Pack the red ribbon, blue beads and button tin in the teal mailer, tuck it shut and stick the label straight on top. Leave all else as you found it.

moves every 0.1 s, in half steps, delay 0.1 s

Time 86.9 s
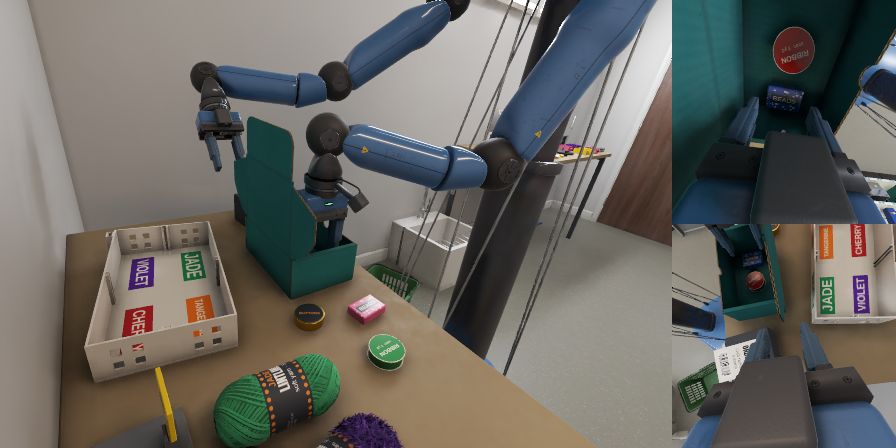C524 R445554434537577448418500442045e500504485 L499574391497600501582502558069e578531400

L536438462508500506500
L552474442512500507500
L561504426516500509500
L554516416519500512500
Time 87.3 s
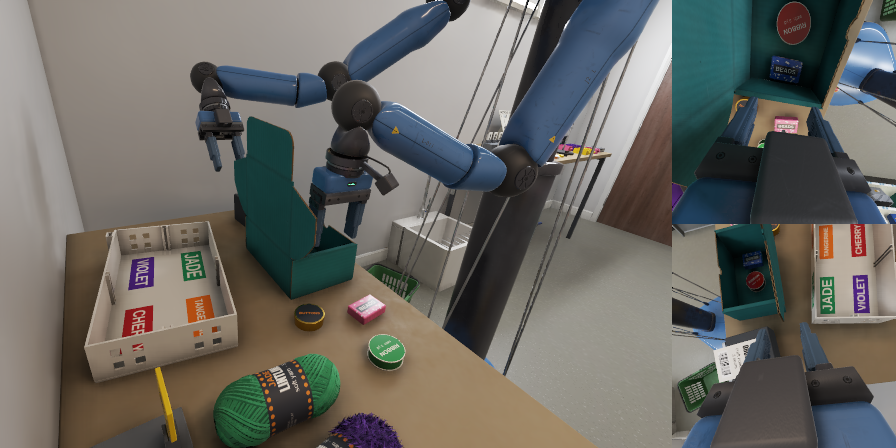C524 R445555434537577448418500442045e500504485 L509570379491599509582502558072e587534397

L537516412520500513500
L502512411522500514500
L467512415524500515500
L444528438520502513500
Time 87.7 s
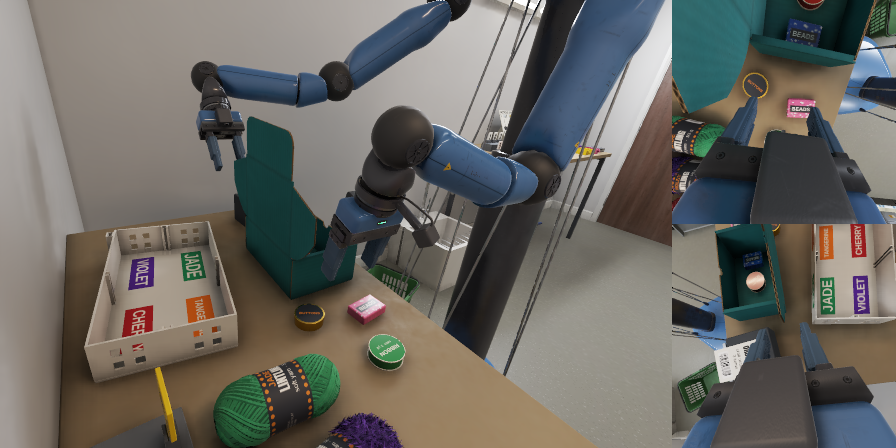C524 R445554434537577448418500442045e500504485 L510573360480594526582501558072e587532387

L438544463516502509500
L454550491509500504500
L477546510
L495528514
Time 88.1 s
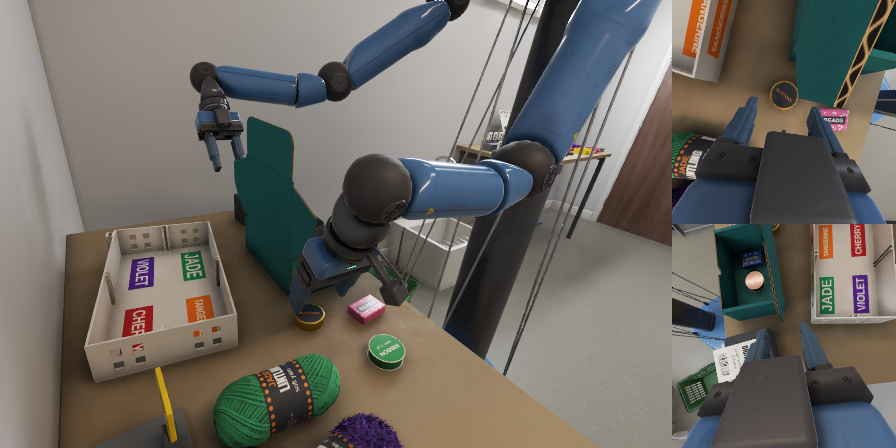C524 R445555433537577448418500442045e500504485 L500584356477591535582499557072e579528381

L500508507
hold
hold
L498514506
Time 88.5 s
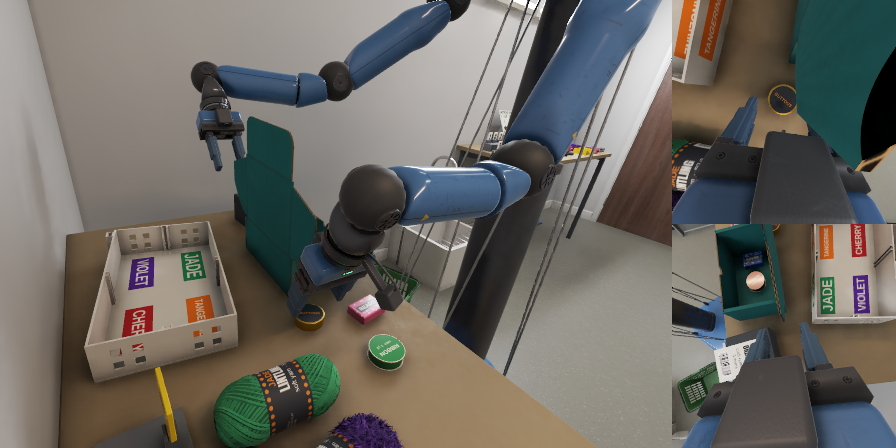C524 R445554434537577448418500442045e500504485 L500584357477591534582500557072e579528382

L496528512
L495532514
L493530512
L493528512
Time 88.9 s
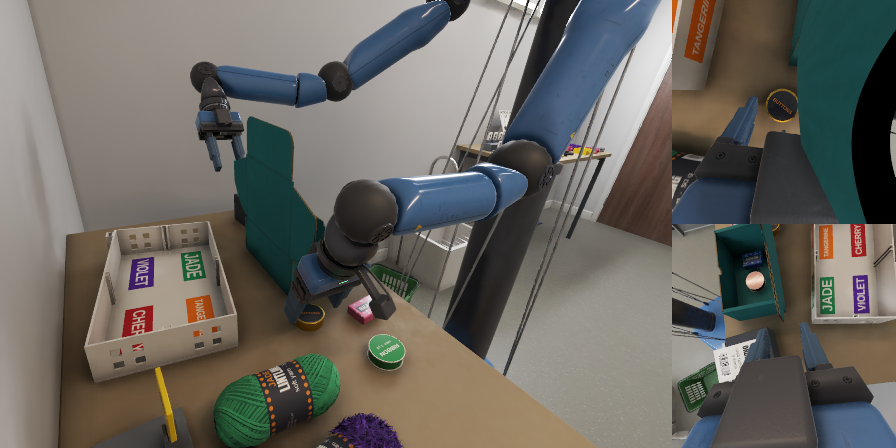C524 R445554434537577448418500442045e500504485 L498591359477591534582499557072e579528383

L493522510
L496512505
hold
hold
